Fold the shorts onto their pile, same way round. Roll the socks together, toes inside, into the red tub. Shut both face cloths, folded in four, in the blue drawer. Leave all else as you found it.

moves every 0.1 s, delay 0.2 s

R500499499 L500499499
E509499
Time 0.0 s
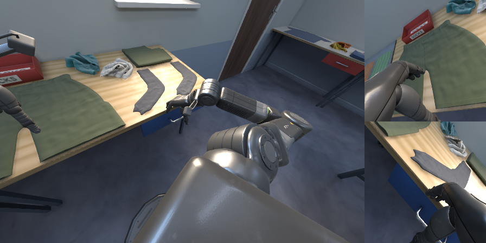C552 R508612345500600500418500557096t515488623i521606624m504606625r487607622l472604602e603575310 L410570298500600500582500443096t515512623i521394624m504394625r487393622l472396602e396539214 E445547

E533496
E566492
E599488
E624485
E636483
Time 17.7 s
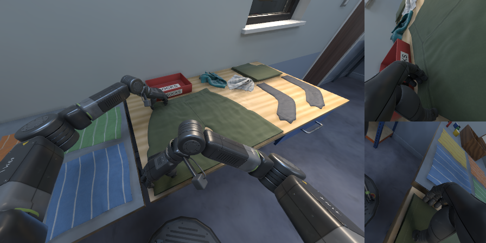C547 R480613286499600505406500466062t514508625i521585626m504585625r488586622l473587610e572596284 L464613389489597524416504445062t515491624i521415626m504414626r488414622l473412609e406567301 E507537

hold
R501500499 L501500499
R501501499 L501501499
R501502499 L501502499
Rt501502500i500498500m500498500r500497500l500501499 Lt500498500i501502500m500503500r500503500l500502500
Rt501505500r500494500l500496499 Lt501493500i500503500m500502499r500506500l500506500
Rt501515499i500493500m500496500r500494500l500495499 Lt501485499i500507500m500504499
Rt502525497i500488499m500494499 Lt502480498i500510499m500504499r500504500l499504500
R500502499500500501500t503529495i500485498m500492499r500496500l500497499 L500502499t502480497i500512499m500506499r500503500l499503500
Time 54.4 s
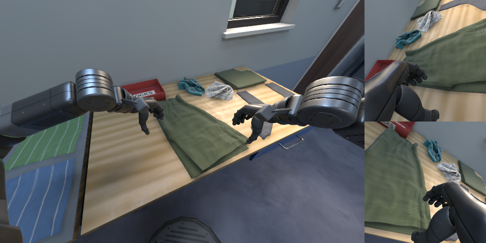C547 R552583317492600499477499597068t515505625i521588626m504588625r487589622l472591609e628560257 L472584327508600497455501411068t515494624i521412625m504412625r488411622l473410609e384555285 E507537

B525445566
B527443569
B527442571
B527444570
B526446567
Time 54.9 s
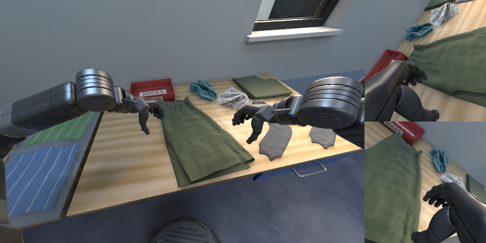C547 R551584317492600499477499597068t515505625i521588626m504588625r487589622l472591609e626560257 L472584327508600497455501411068t515494624i521412625m504412625r488411622l473410609e383554285 E507537

B523451560
B519458552
R498498499500500500500 B515466542
B510476529
B505488514
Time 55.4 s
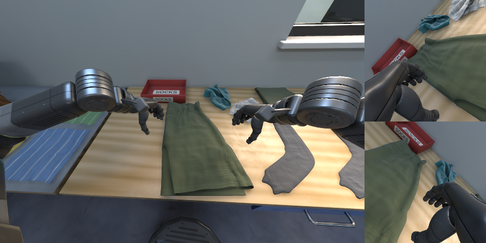C547 R551584317492600498477500597068t515505625i521588626m504588625r487589622l472591609e625560256 L471584326508600496455500411068t515494624i521412625m504412625r488411622l473410609e381554284 E507537

R497498498
hold
hold
hold
hold
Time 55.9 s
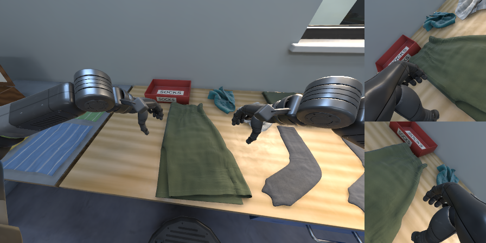C547 R550583317492600498477500597068t515505625i521588626m504588625r487589622l472591609e626560257 L471584326508600497455501411068t515494624i521412625m504412625r488411622l473410609e382554284 E507537

hold
hold
hold
E499501
E488503
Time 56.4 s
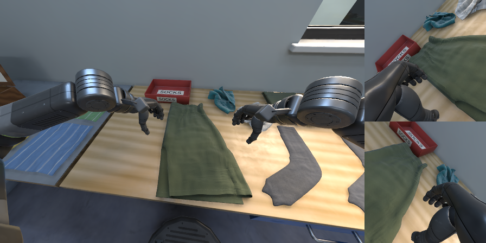C547 R551584317492600498477500597068t515505625i521588626m504588625r487589622l472591609e626560256 L472584326508600496455500411068t515494624i521412625m504412625r488411622l473410609e383554285 E507537

E473506
E466507
E474506
hold
hold
hold
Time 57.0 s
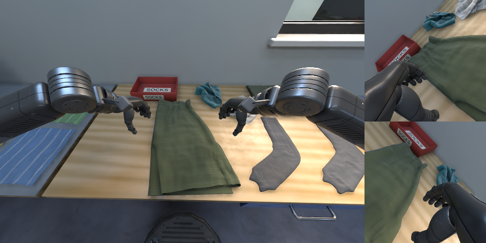C548 R540583322492600497467500594068t515505625i521588626m504588625r487589622l472591609e622559271 L461583323508600497465500406068t515494624i521412625m504412625r488411622l473410609e377554271 E500539

hold
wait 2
R487510506500502500500 L509510506500498500500
R475521514500503499500 L517521512500497501500
R469528517500504499500 L520527516500496501500
R471526516501504499500 L519526515501495501500
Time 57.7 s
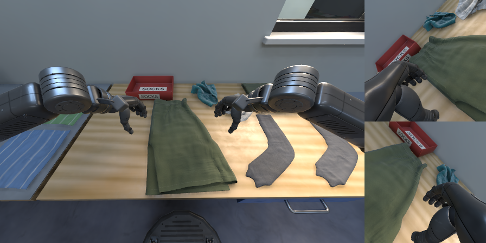C549 R537584324492600498466500594068t515505625i521588626m504588625r487589622l472591609e620560275 L460584323508600498468501405068t515494624i521412625m504412625r488411622l473410609e377554271 E499539

R475523512501504499500 L517523511501495501500
R479520510501504499500 L515521508501496501500
R483519507501504499500 L511519506501496501500
R488518504501504499500 L508518504500496501500
R493517501 L505516502500497501500
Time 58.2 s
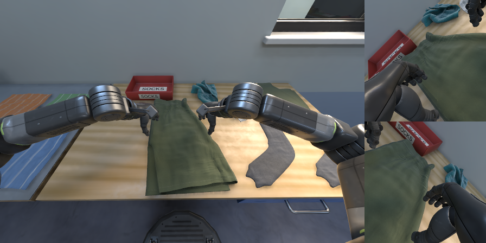C549 R523598332494600498472500596068t515505625i521588626m504588625r487589622l472591609e607567286 L469598330506600499475500403068t515494624i521412625m504412625r488411622l473410609e386561280 E499539

R497516500 L504516500
R498515500 L503515499e501505500
R498515499 L502515499
R498513499 L501512499
R499511499 L502511499
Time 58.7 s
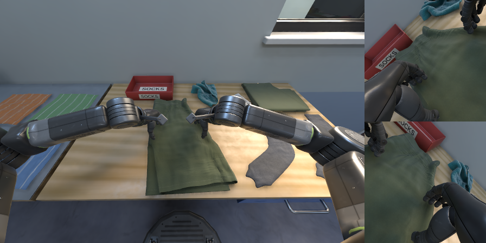C549 R520607333495600499476500597068t515505625i521588626m504588625r487589622l472591609e604572288 L472607332505600499479500402068t515494624i521412625m504412625r488411622l473410609e389565282 E499539

R499508499 L502508499
R500505499e500499501 L501505499
Re500498501 L500502499
hold
R500502499t501501500
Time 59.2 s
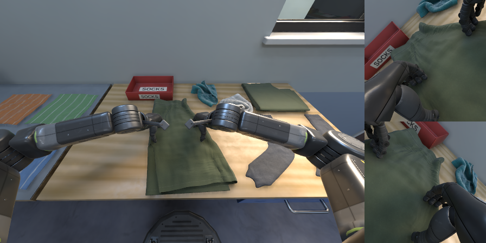C549 R519612334495600499476499597068t514505625i521588626m504588625r487589622l472591609e603574288 L473612332505600499479500402068t515494624i521412625m504412625r488411622l473410609e389568282 E499539

Rt501502500i500499500m500497501r500497500l500497501 Lt500497500i500502500m500503500r500502500l500502500
Rt501506500i500498500m500498500r500494500l500494501 Lt501492500i500504500m500502500r500506500l500506500
Rt501518499i500492500m500495500 Lt501483499i500508500m500504500
Rt502529497i500486499m500492499r500496500 Lt501477498i500511500m500506500r500505500l500504500
Rt502531495i500484498m500490499r500496500l500497499 Lt501479497i500511499m500508499r500505500l500503500
Rt502522496i500486498m500488499r500492500l500493499 Lt501488498i500509499m500509500r500508500l500506500
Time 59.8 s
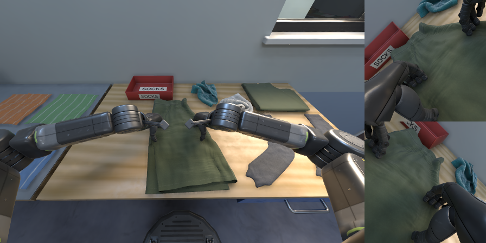C549 R519612334495600500476499597063t515508624i521585626m504587625r487584622l473585610e603574288 L473612332505600499479501402060t515489624i521415625m504413625r488415622l473415609e389568283 E499539

Rt500508498m500490500r500490500l499493500 Lt500495499i500506499m500507500r500508500l500507500
Rt499496501i500499500m500495500r500495500l500495500 Lt499503501i500502500m500504501r500504500l500504500
Rt498485503i500507501m500501501r500502500l500502500 Lt499510502i500497501m500500501r500499500l500498500
Rt499480503i500511501m500505501r500506500l501505500 Lt499514502i500494501m500498501r500495500l500495500
Rt499481502i500511501m500505501l500506500 Lt499514501i500494500m500498500l500495500
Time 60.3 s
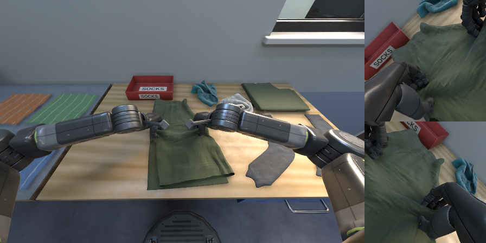C549 R519612334494600500476499597022t517535621i521568624m504575624r488574622l472577609e603574288 L473612332505600500479501402033t516472622i521426625m504422625r488424622l473423609e389568282 E499539

Rt499484501i500509501m500505501r500503500l500503500 Lt500511501i500494500m500498500
Rt499488501i500507501m500504501 Lt500509500
Rt500491500m500504501
Rt500499500i500499500m500500501r500498500l500497500 Lt500499500i500501500m500502500r500502500l500503500
Rt500507500i500497500r500495500l500495500 Lt501491500i500504500m500501500r500505500l500506500
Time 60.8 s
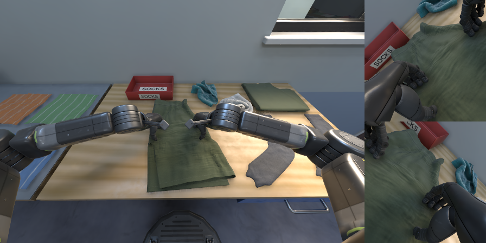C549 R519612334495600500476499597052t515513624i521581625m504579625r487580622l472583609e603574288 L473612332505600499479501402052t515487624i521420625m504420625r488420622l473417609e389568283 E499539

Rt501519498i500492499m500496500 Lt501481498i500509499m500504500
Rt502529495i500487498m500494499 Lt502472495i500513498m500506499
Rt502531492i500484497m500491498r500497500l500497500 Lt502472493i499515498m500509499r500504500l500503500
Rt502520495i500487498m500491499r500495500l500495500 Lt501483496m500509499r500506500l500505500
Rt500506499i500494500m500492500r500493500l500493500 Lt500496500i500505500m500508500r500507500l500507500
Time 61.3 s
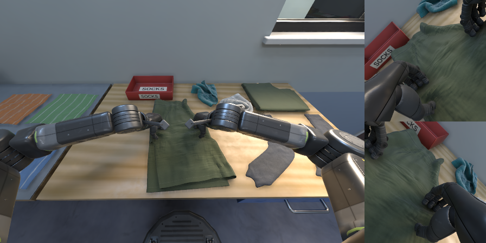C549 R519612334495600500476499597035t516526623i521575625m504577625r487576622l472578609e603574288 L473612332505600499479500402034t516473623i521427624m504422625r488424622l473423609e389568283 E499539

Rt499497502i500498500r500493500l500493500 Lt499505503m500507500r500507500l500507500
Rt499496502i500499500r500494500l500494500 Lt499507503i500500501m500505500l500505500
Rt499495502m500495500r500495500l500495500 Lt499508502i500498501r500502500l500502500
Rt499498501 Lt499512503i500496502m500502501r500499500l500499500
Rt500501500i500498500m500496500r500497500 Lm500503500
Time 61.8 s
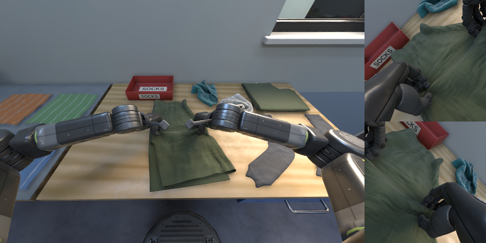C549 R519612334494600500476499597016t516537621i521566624m504570625r488568622l472569609e603574288 L473612332505600500479501402014t516462621i521437624m504429625r488433622l473431609e389568282 E499539

Rt500505499i500496500m500495500l500499500 Lt499505502i500499501m500502500r500501500l500501500
Rt501514495i499492498m500493498l500499500 Li500501500m500505500
Rt501518494i499490498m500492498r500498499l500498500 L499502498
Rt501515495r500497499l500498500 Lm500505500
Rt501511496i500493498l500498500 Lt500492498i500505499m500502499r500505500l500504500
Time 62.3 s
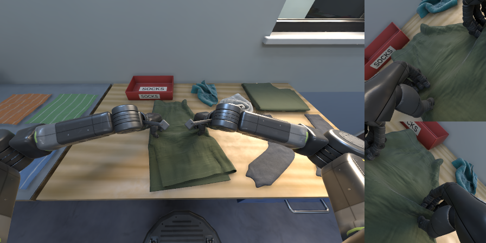C549 R519612334494600500476499597014t516536622i521564624m504567625r488564622l472566609e603574288 L473612332505600500479501402023t515471624i521435625m504430625r488433622l473432609e389568282 E499539

Rt501507498i500495499m500494499r500497500l500497500 Lt501485496i500508498m500504498
Ri500496499r500497500 Lt502480494i500510497m500505498l500504500
Rt501507498i500495499m500495499 Lt502479492i500511496m500507498
Rt502511496i500493498m500494499l501499500 Lt502482492i500511496m500507498r500502500l500502500
Rt503518492i500489497m500492498r500498500l501499500 Lt502483492i499512496m500507498r500503500l500502500
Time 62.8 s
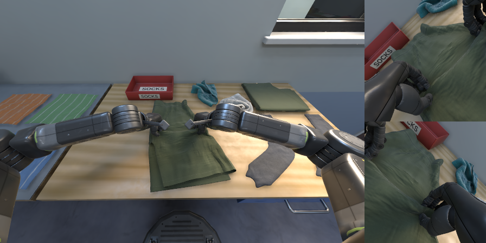C549 R519612334494600500475499597006t515541621i521561624m504564624r487561622l472562609e603574288 L473612332505600500479501402008t516460622i521441624m504433624r488438622l473436609e390568282 E499539

Rt503520491i499488496m500491497r500498500l500498500 Lt502483492
Ri499487496r500497500 Li499514495m500504499r500503499l500502500
Rt503520490i499487495m500491497l500498500 Lt502484492r500503499l500502500
Ri500486495r500497500 Li499515495m500504499r500503499
Rt503521490 Lt502483492r500503500l500502500
Ri499486495m501491497l500499500 Li499516494m500504499
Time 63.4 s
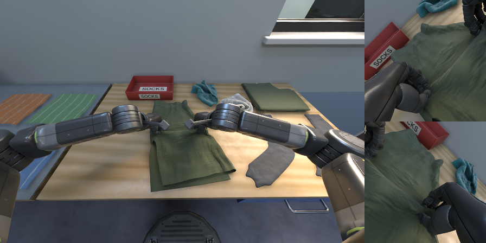C549 R519612334494600500475499597003t516542621i521560624m504561625r487558622l472559609e603574288 L473612332505600499479501402000t516454620i521441625m504440623r488441622l472440609e390568282 E499539

Rr500497499 Lt502482492i499516494r500503500
Ri499485495l500499500 Lt502482491m501505499l500501500
Rm500491497 Ll500501500
Rt502522490l500499500 Lt502481491i499517494r500503499
Lm500505498l500501500
Rt502523489i498485494m500490496r500497499l500499500 Ll500501500
Rl500499500 Lt502480490i498518493m500506498r500502500l500502500
Ri498484494 Lr500502500
R502496499 L500496499
R502487499 L499487499500500500500
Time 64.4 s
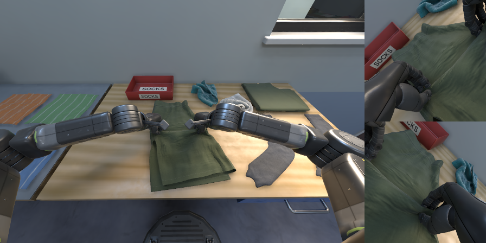C549 R519612334494600500475499597003t516542622i521560625m503560625r487557622l472557609e603574288 L473612332505600499479501402000t517454621i522442626m504441624r488445622l472444609e390568282 E499539

R502480499501501500500 L499480499501500500500t502479490i497519493
R501477499r501498500l500499500 L500476499502500500500m500505498r500501500
R501476499501500500500t503524489 L500476499i498519492l500501500
R501476500501500500500 L500477500501500500500t503479489i500520492r500502500
R501477500502500500500i500483494m501491497 L500477500t503478489m501506498e500487502
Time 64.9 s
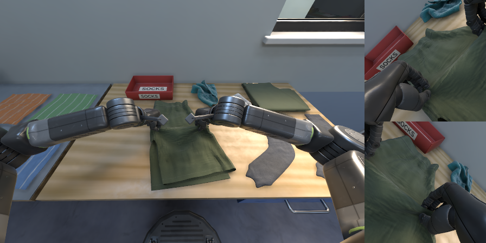C549 R519604333494600500476498597002t516542622i520560625m503559625r487555622l472556609e603571288 L472604332505600501479502402000t515454621i520441626m504443624r488446622l472444609e389565283 E499539

R500477500t503524488r500498499 L500477500501500500500l500501500e500487502
R501477499 L500477500502500500500e499488501
R501477499501500500500i498482493m501490496r500497499l500499500 L500477499i497521492l500501500
R501477500t502525488 L499477499501500500500
R500477500501500501500 L500478500501500499500r500501500
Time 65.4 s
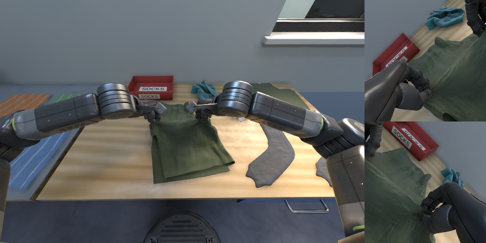C549 R519593334494600502476497597002t516542623i522560626m504559626r487555622l472555609e603566290 L472593332506600503479504402000t517453622i522441626m504443624r488448622l472446609e389559284 E499539

R501484500 L500484500t503477488i500522491m500506497l500501500
R501492499501500500500 L499491499
Rt503526487m500490496l500499500 Lm501506498
hold
Rr500498500
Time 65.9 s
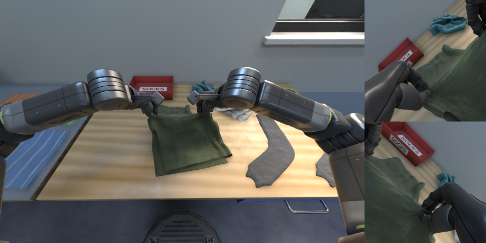C549 R519586334494600504476495597001t516542623i520560626m504558626r487554622l472554609e603562291 L472586332507600504479505402000t514454622i517441627m503444624r488449622l472447609e389555284 E499539

hold
Ri500481493
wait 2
R501489502502500501500 L500490503503500500500
R501480505504500501500 L500481506505500500500
R501475507506501501500e501487501 L500475507506500499500
R501475507506501501500 L499475507505500499500
R501475507506500501500 L499475507506500499500
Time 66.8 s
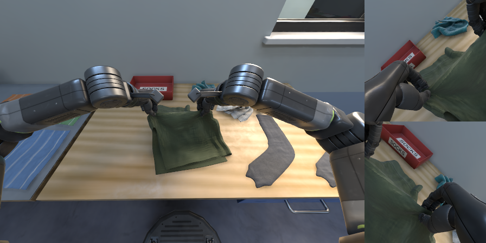C549 R519582335493600506476492597001t516542623i520559626m503558626r487553622l472554609e603561291 L472582334507599507479509403000t515454622i517441627m504444624r488449622l472447609e389554284 E499539

R500476506506500502500 L500476507506500499500
R500475506506500502500 L500476507506500499500
R500475506506500501500m501490495 L499475507506500499500
R500475506506500501500 L499475507506500499500e500490500
R501475507506500501500 L499475506506500499500e500490500
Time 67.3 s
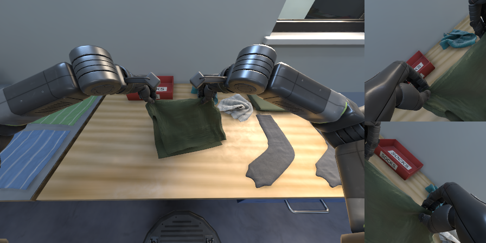C549 R519570340490598517477481595001t516542623i520560626m503558626r487553622l472554609e602556292 L472570338509598517479518404000t515454622i517441627m504444624r488449622l472447609e390550284 E499539

R501476507505500502500 L500476506506500499500e501491500
R500475506506500502500 L500475507506500499500
R500475506506500502500 L500475507506500499500
R501476506506500501500 L500476507506500499500
R501475507506501501500 L500476507506500499500
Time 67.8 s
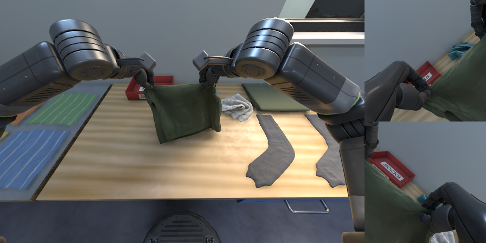C549 R519558344488596526477472593001t516542623i520560626m503558626r487553622l472554609e602551292 L472558343511596527480529406000t515454622i517441627m504444624r488449622l472447609e390546284 E499539

R500477506506500501500 L500477506505500499500
R500485503 L500485503503500499500
R501493500 L500493500
hold
hold
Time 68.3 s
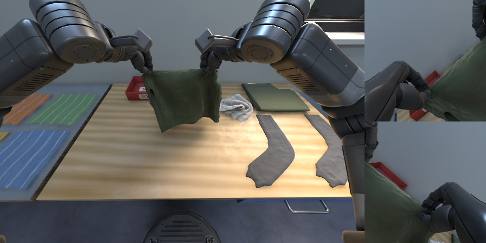C549 R519547348486593535477463590001t516542623i520560626m503558626r487553622l472554609e600548293 L472547347512593535480537409000t515454622i517441627m504444624r488449622l472447609e392543285 E499539

hold
hold
hold
hold
hold
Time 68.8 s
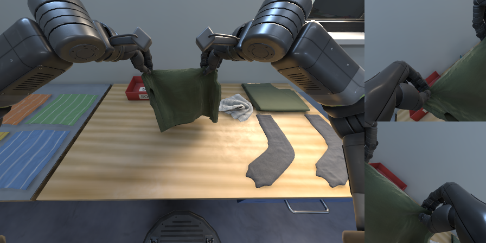C549 R519547348486593535477463590001t516542623i520560626m503558626r487553622l472554609e600548293 L472547347513593535480537409000t515454622i517441627m504444624r488449622l472447609e392543285 E499539

R500498499
B500498500
B500493500
B501486500
L503498499 B502479500
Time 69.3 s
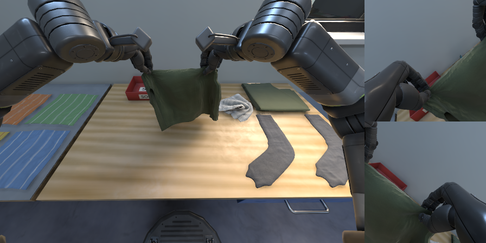C549 R519547348486593535477463590001t516542623i520560626m503558626r487553622l472554609e601548293 L472547347513593535480537409000t515454622i517441627m504444624r488449622l472447609e392543285 E499539

B502471500
B502464500
B503458500
B503452500
B503447501
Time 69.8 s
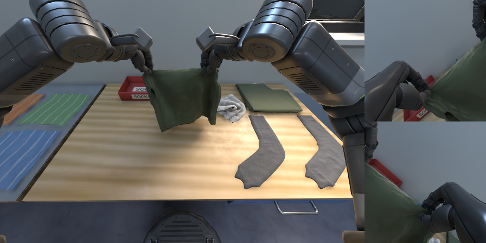C549 R520547348486593535477463590001t516542623i520560626m503558626r487553622l472554609e601548293 L473547347513593535480537409000t515454622i517441627m504444624r488449622l472447609e392543285 E499539

B504442501
B504439500
B504436500
B504432500
B505431500
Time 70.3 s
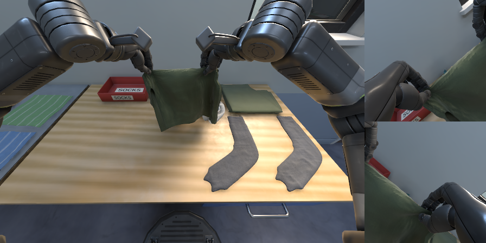C549 R519547348486593535477463590001t516542623i520560626m503558626r487553622l472554609e601548293 L472547347513593535480537409000t515454622i517441627m504444624r488449622l472447609e392543285 E499539

B505430500
B504431500
B504432500
B505432501
B505435501
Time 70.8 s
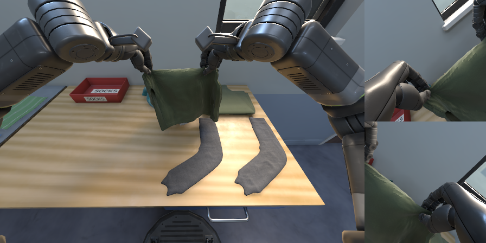C549 R519547348486593535478463590001t516542623i520560626m503558626r487553622l472554609e600548293 L472547347512593535480537409000t515454622i517441627m504444624r488449622l472447609e391543285 E499539

B504437500
B503442500
B503447500
B503452500
B503457500
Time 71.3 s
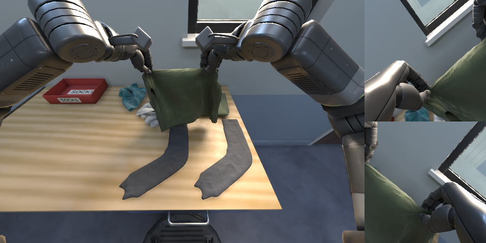C549 R519547348486593535478463590001t516542623i520560626m503558626r487553622l472554609e600548293 L472547347512593535480537409000t515454622i517441627m504444624r488449622l472447609e391543285 E499539

B503463501
B502470500
B501477500
B501484500
B501492500
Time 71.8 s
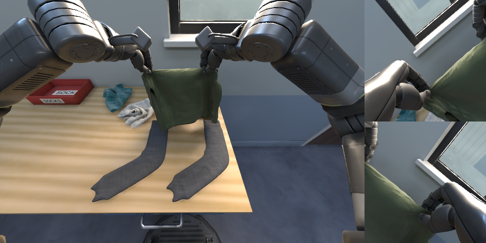C549 R519547348486593535478463590001t516542623i520560626m503558626r487553622l472554609e599548293 L472547347512593535480537409000t515454622i517441627m504444624r488449622l472447609e390543285 E499539

hold
hold
hold
hold
hold
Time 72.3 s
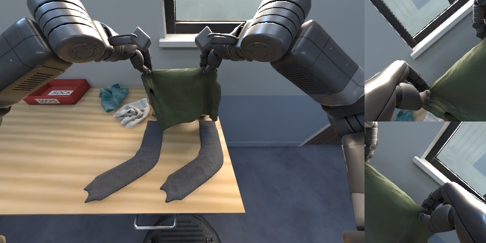C549 R519547348486593535477463590001t516542623i520560626m503558626r487553622l472554609e600548293 L472547347512593535480537409000t515454622i517441627m504444624r488449622l472447609e391543285 E499539

hold
hold
hold
hold
R499495505505500499500 L499495505504499502500
